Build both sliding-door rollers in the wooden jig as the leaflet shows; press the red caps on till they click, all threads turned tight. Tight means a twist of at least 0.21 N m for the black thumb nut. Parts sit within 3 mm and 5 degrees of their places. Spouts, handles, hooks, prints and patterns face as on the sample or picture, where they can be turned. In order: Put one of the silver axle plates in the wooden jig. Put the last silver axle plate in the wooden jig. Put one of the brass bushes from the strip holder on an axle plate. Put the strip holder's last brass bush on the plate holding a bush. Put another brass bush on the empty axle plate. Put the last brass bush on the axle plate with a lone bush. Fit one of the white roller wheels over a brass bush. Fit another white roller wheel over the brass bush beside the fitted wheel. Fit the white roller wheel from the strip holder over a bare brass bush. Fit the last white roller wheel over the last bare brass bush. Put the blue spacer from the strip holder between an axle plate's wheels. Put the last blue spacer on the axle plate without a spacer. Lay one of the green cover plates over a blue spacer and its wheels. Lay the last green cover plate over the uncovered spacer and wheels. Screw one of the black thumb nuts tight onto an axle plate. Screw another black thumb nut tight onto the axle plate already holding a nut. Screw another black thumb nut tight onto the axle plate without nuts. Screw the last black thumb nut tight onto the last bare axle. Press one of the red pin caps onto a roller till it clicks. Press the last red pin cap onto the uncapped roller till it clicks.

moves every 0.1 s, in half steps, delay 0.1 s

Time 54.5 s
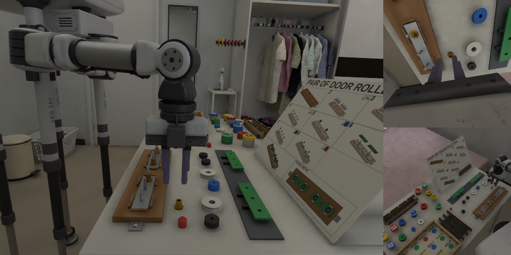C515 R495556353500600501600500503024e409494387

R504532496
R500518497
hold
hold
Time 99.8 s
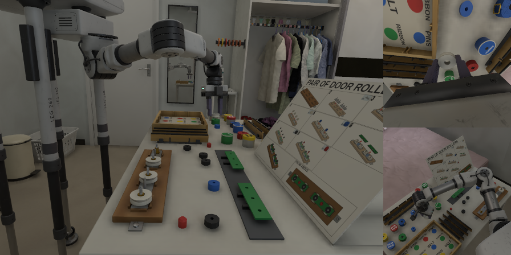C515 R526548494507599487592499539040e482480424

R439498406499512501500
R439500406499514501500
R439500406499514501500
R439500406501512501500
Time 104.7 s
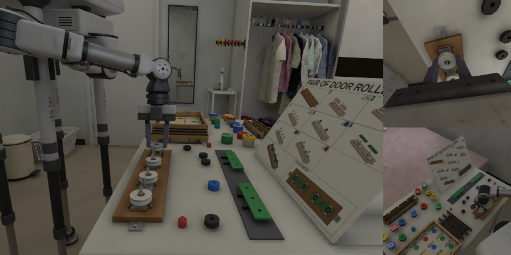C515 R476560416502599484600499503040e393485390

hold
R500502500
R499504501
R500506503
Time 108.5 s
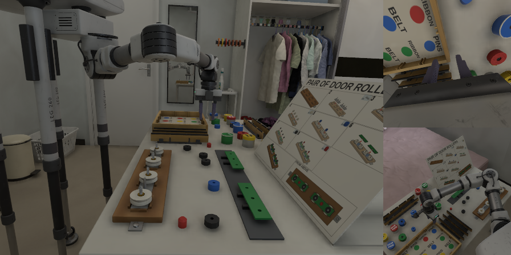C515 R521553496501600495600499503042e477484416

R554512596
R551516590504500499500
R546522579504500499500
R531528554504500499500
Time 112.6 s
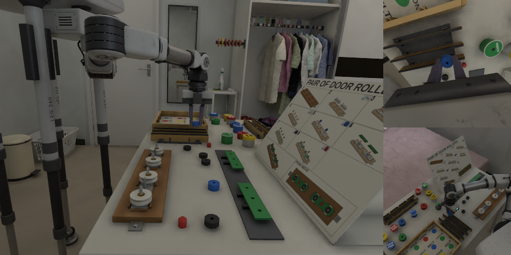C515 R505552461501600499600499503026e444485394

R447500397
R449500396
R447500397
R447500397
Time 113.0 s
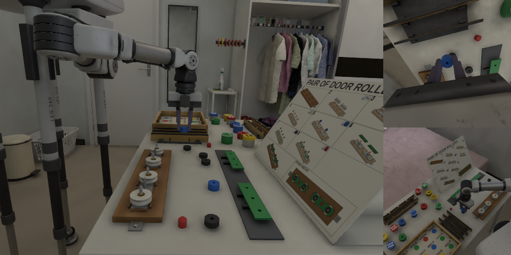C515 R495552440501600499600499503026e420487388

R447500397
R450502400
R454504404
R461508420
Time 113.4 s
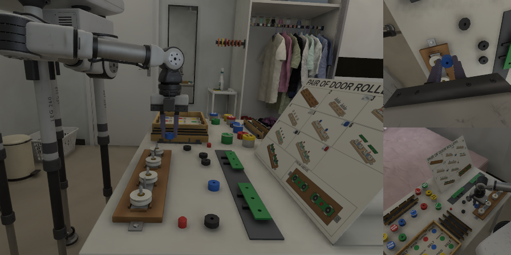C515 R484552418501600499600499503026e397488389

R470510439
R481512465
R491510483
hold
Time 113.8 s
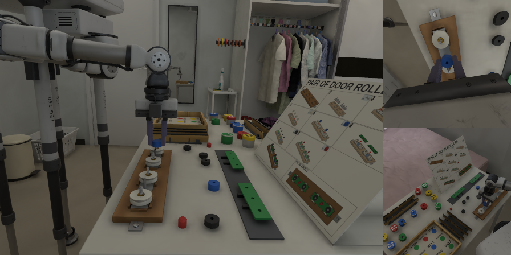C515 R477554405501600499600499503026e387489391

hold
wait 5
R499502501
R496504504
R494508506
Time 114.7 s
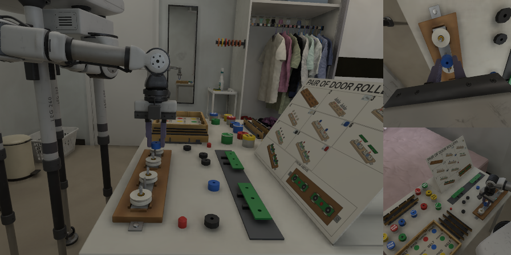C515 R477555404501600499600499503026e387489391

R497510503
R499512501
R500512500
R500512500
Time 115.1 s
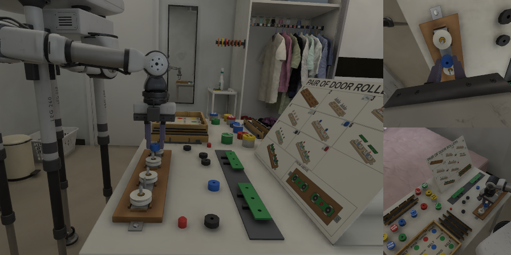C515 R476557405501600499600499503026e386490391

R500510500
R500512500
R500512500
R500512500e499516499
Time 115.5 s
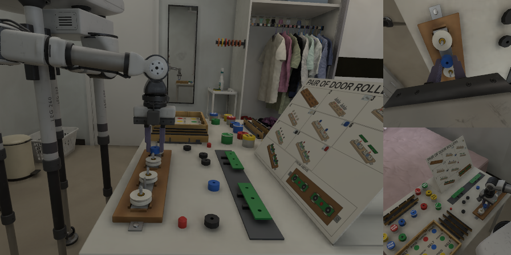C515 R476559405501600498600499503026e387491391

R500512500e499516499
R500512500e500510500
R500512500
R500512500
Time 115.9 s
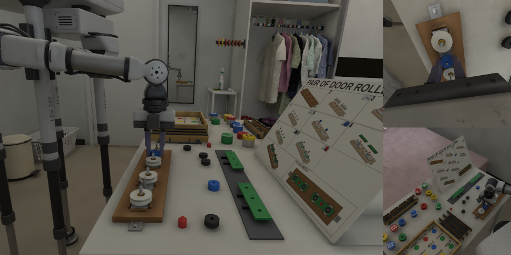C515 R476562405501600499600499503026e387494391

R500508500
hold
R500500500
hold
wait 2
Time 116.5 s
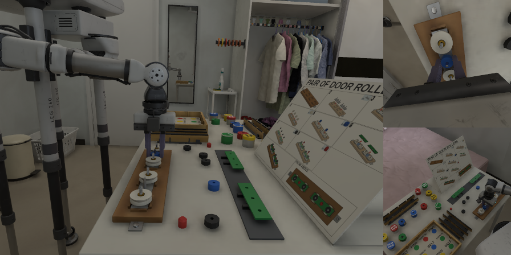C515 R476563405501600499600499503026e387494391

hold
hold
R500500500500500500512
hold
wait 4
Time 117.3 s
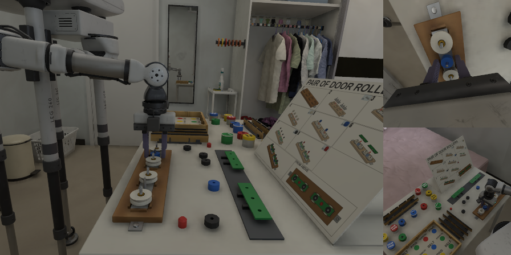C515 R476563405501600499600499503038e387494391

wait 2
R500490500
R501476499
R510460493503498500500
R521450482
R545456463
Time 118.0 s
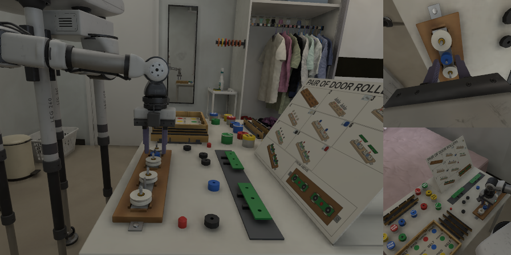C515 R477559405501600499600499503038e387492391

R568472446500500500504
R583490433
R587500429
R587506429
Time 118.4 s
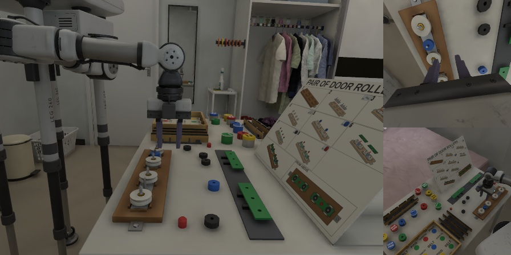C515 R489552395501600500600499503038e398490388

R586512430
R585520432
R577528436
R559534452
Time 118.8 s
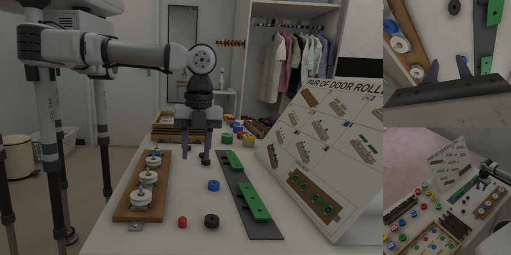C515 R507554380501600501600499503042e416492387

R539538469
R520530483
R507518493
R501508499
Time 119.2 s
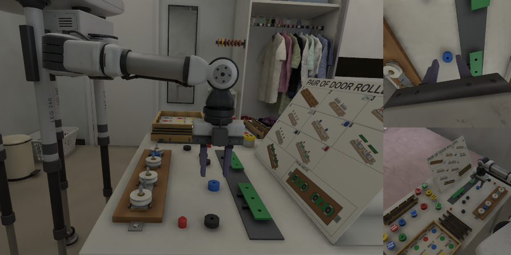C515 R517561373501600500600499503042e426497388

hold
hold
hold
hold
R499506499
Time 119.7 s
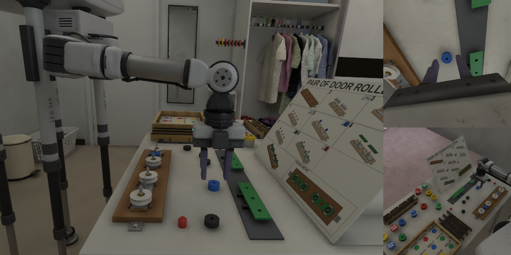C515 R517562373501600500600499503042e426497388

R499514499
R500524500
R500528500500500500460
R499524501500500500460
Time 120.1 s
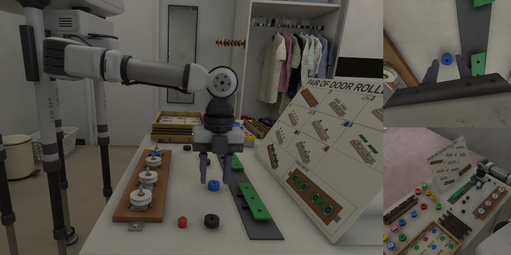C515 R517565373501600500600499503042e426498388

R500514500500500500460
R500504500500500500460
hold
hold
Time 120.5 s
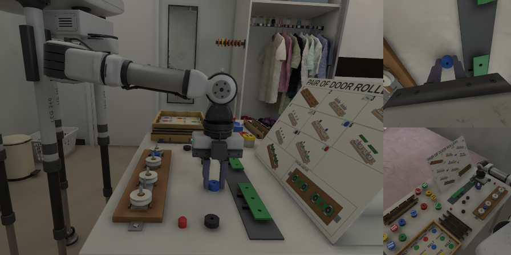C515 R516568373501600500600499503027e427500388

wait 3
R500492500
R496480499
R486462494
R469452489
R443450480
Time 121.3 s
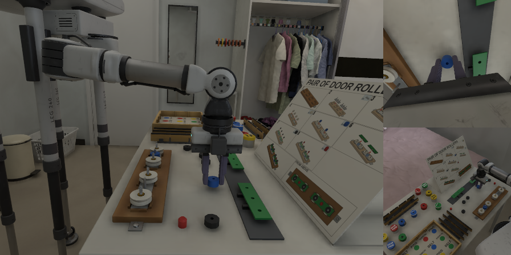C515 R515564372501600500600499503027e425498388

R422456473
R408468468
R404480466
R407490469
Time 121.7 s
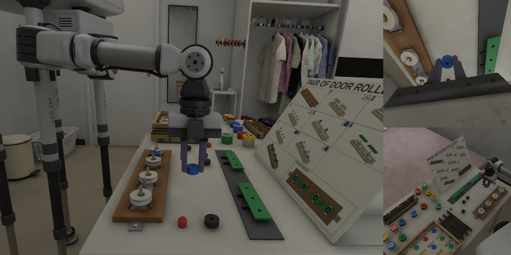C515 R501555367501600500600499503027e411493387

R414494471
R429498475e441504509
R448502482e460510506
R470506490e476508504
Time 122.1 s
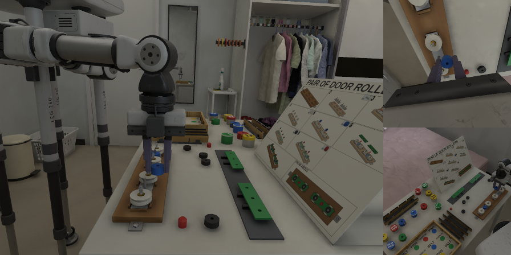C515 R483553361501600500600499503027e395492389

R486508494
hold
hold
hold
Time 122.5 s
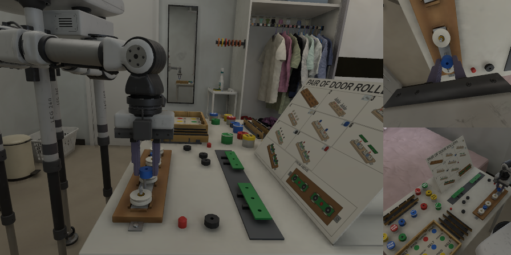C515 R479554360501600500600499503027e392493389

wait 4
R499502501
R496504504
R493506507
R494508506
R497510503
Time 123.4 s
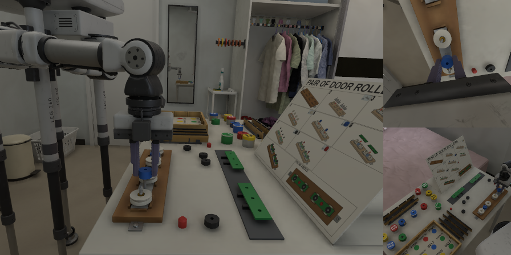C515 R478555360501600500600499503027e391493390

R500512500
R500512500
R500512500
R500512500
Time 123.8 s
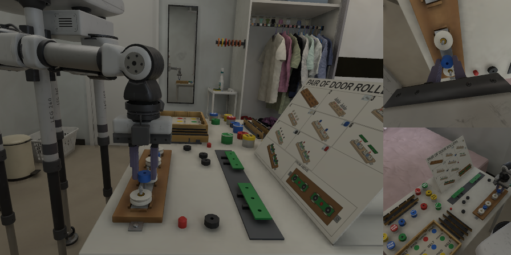C515 R478557361501600500600499503027e391494390

R500512500
R500512500
R501512501
R501512501
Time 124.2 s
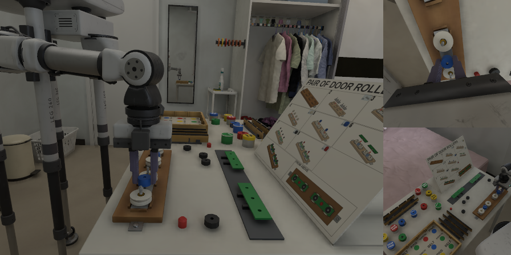C515 R478559361501600500600499503027e391496389

R500512500
R500512500
R500512500
R500508500
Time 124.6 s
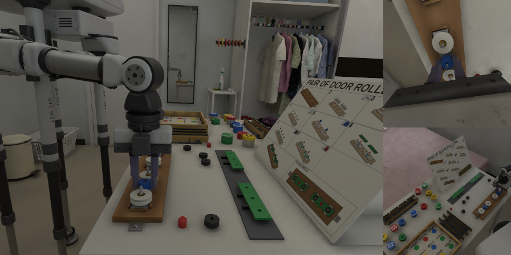C515 R478562361501600500600499503027e391497389

hold
hold
R500502500500500500511
hold
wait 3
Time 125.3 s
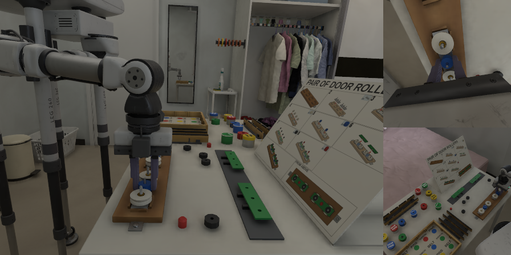C515 R478563361501600500600499503032e391497389

hold
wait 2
R500490500
R501478499500498500500
R508462497
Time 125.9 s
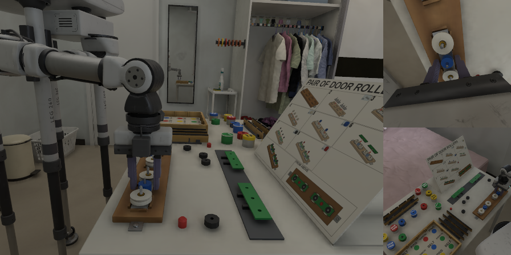C515 R478563361501600500600499503038e391497389

R523452497
R551456497
R578466495500500500508
R596484494
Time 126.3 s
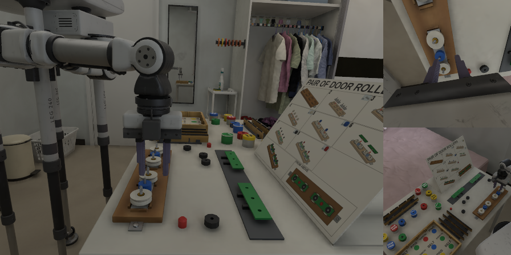C515 R485553360501600500600499504038e396493389

R603496492
R605502494
R607506494
R606510492
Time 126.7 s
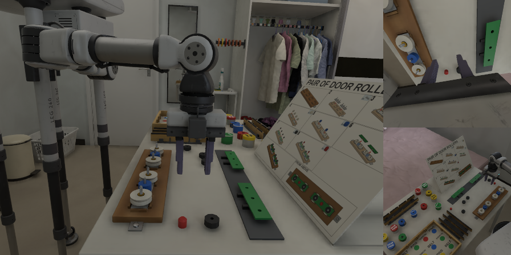C515 R506552359501600501600499504046e417493387

R606514492
R600520492
R590526494497500500500
R566532495
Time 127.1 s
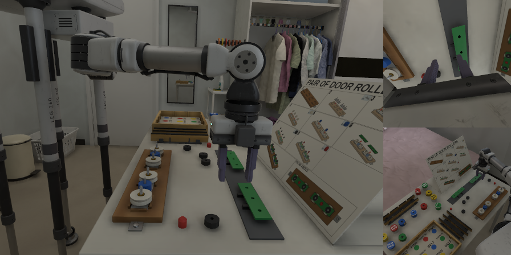C515 R528555358501600501600499504046e440495391

R542534497
R521526496
R508516497
R501508499
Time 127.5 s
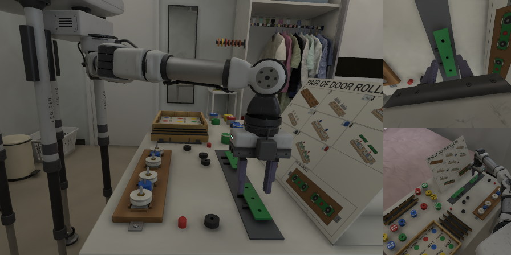C515 R536561358501600500600499504046e453499397

hold
hold
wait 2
R500510500
R499520501
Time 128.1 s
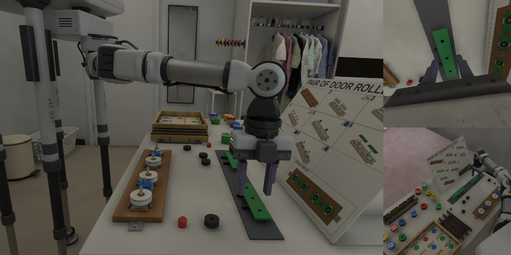C515 R536562357501600500600499504046e453500397

R499522501
R500514500
R500508500
hold
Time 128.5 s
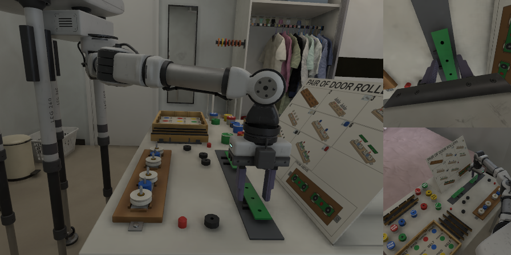C515 R536565358501600500600499504046e453501397

hold
R500500500500500500460
R500500500500500500460
R500500500500500500460
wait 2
